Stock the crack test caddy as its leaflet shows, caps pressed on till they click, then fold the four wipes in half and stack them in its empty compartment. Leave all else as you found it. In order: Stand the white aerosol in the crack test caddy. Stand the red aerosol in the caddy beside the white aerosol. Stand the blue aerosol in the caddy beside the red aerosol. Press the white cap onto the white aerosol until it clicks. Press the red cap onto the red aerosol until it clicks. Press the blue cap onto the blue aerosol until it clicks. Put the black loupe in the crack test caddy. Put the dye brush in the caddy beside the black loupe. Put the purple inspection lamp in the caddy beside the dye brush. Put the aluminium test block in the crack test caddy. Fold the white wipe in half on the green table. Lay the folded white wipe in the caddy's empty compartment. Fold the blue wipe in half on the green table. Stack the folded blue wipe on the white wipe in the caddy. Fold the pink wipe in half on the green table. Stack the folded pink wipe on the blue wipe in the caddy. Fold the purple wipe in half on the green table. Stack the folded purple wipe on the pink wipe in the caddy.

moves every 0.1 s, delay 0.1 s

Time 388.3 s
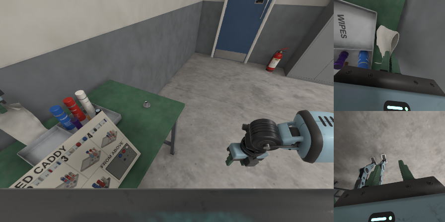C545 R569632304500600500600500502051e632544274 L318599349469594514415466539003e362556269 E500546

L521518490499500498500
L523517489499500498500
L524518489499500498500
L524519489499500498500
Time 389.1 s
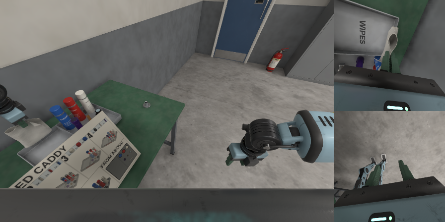C545 R569632304500600500600500502051e632544274 L337614340474596512413471540003e357558256 E500546

L524519489498501496500
L523519489498500497500
L523520489499500497500
L523520489499500496500
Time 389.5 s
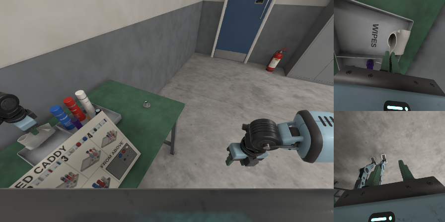C545 R569632304500600500600500502051e632544274 L347622335479597510412477541003e356559253 E500546

L522519490498500496500
L520518491
L518517492499500498500
L516516493499500498500
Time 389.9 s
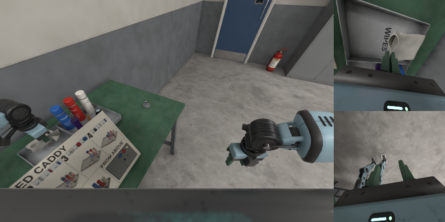C545 R569632304500600500600500502051e632544274 L357631331483598508411482541003e356561251 E500546

L515517493499500498500
L515516493499500498500
L514516493499501498500
L514516494
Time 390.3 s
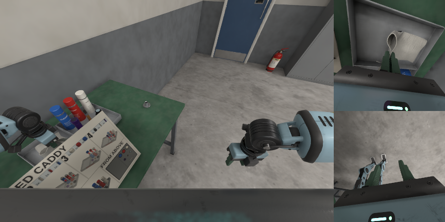C545 R569632304500600500600500502051e632544274 L364638327486599506410485541003e356563251 E500546

L514516494500500498500
L514517494
L514517493499500498500
L514517493
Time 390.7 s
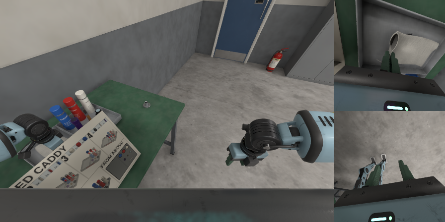C545 R569632304500600500600500502051e632544274 L369644325488599506410487541003e357565251 E500546

L514515494499500498500
L512514494e502503503
L509512496
L505506498
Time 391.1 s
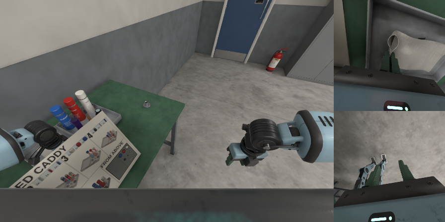C545 R569632304500600500600500502051e632544274 L375651322491599504410490542003e358568252 E500546

hold
L501502499
hold
L501502499499500499511
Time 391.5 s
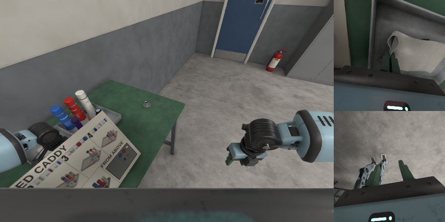C545 R569632304500600500600500502051e632544274 L377653322490599505410489542003e358568252 E500546

hold
L502501499500500500521
L503498499
L503497499500500500505
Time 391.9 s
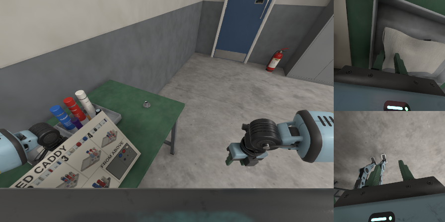C545 R569632304500600500600500502051e632544274 L378654321491599504410490542031e358568252 E500546

L502493499
L502489499
L502485499500500499500
L502482499499500498507
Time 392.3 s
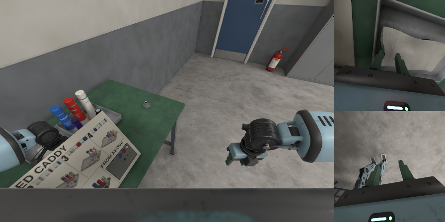C545 R569632304500600500600500502051e632544274 L379651321491599504410490542033e358567251 E500546

L499476500498500496500
L497472499497500493506
L489469496497500494500
L482469493498500496506
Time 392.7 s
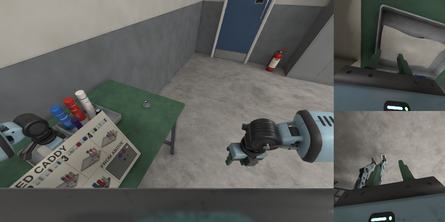C545 R569632304500600500600500502051e632544274 L378639320498600501409498542046e356563250 E500546

L477468490
L475469488500500500506
L474469488
L476472490
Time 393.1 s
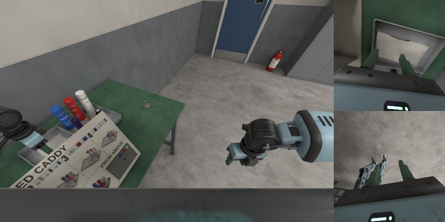C545 R569632304500600500600500502051e632544274 L369627317500600500409500542058e353553243 E500546

L481479493
L488487494
L494493497
L498497499499500500503
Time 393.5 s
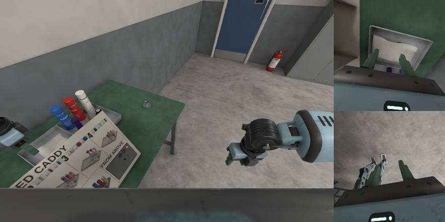C545 R569632304500600500600500502051e632544274 L361617313500600500409500542058e352547237 E500546

hold
hold
hold
hold
R493501499500500500503
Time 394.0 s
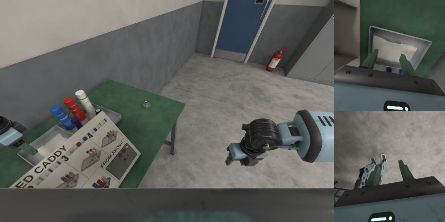C545 R569632304500600500600500502051e632544274 L360617313500600500409500542061e352547237 E500546

R484502498500500500509
R472503498
R462504497500500500508
R454505495e468506538
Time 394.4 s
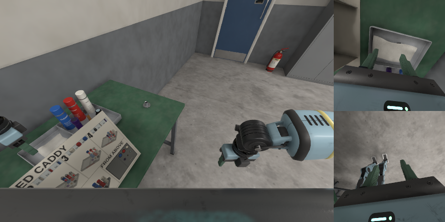C545 R562633303500600500600500502060e628545280 L360617313500600500409500542061e352547237 E500546

R450505495500501500509e461507540
R448505495e457509538
R448505495500500501506e455511534
R453504495500500501500e458510527
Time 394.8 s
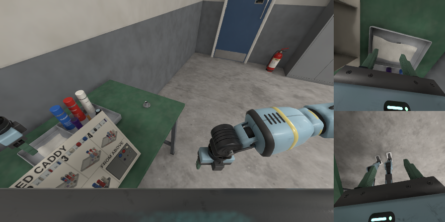C545 R539635301501600500600499501082e612549296 L360617313500600500409500542061e352547237 E500546

R460504495e462510521
R470502497
R481503498
R491501499
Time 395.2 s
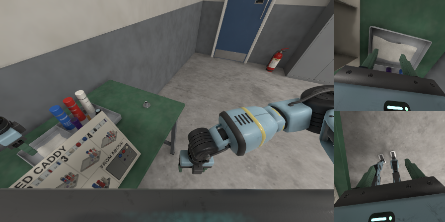C545 R524636299500600500600500501083e595553306 L360617312500600500409500542061e352547237 E500546

R498500500500500500503
R500500500
hold
hold
hold
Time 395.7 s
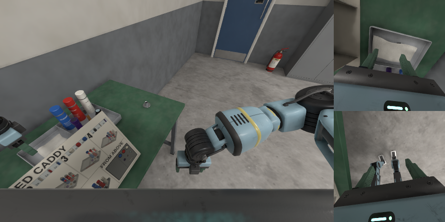C545 R522637299500600500600500501086e593553307 L360617312500600500409500542061e352547237 E500546

B498501503
B493505513
B485510528
R498499498500500500500 B476514542
B469518554
